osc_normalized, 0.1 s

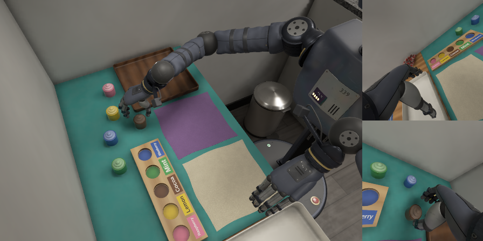R 644 -338 78, 0 0 -100, 90 -44 0, 59, tips 15 10 125, 21 84 126, 4 84 125, -12 85 122, -28 87 109. L 456 142 219, 0 0 -100, -100 0 0, 96, tips 15 12 123, 21 -106 124, 4 -106 125, -13 -107 122, -28 -104 102. Base. Camera 768 231 837, -27 -50 -82, -88 47 0

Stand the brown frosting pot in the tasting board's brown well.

[-0.003, -0.005, -0.050, 0.000, 0.000, 0.000, -0.25, 0.000, 0.000, 0.000, 0.000, 0.000, 0.000, 0.000, 0.000, 0.000, 0.000, 0.000, 0.000, 0.000, 0.000, 0.000, 0.000, 0.000, 0.000, 0.000, 0.000, 0.000, -1.00, 0.000, 0.000, 0.000, 0.000, 0.000, 0.000, 0.000, 0.000, 0.000, 0.000, 0.000, 0.000, 0.000, 0.000, 0.000, 0.000, 0.000, 0.000]
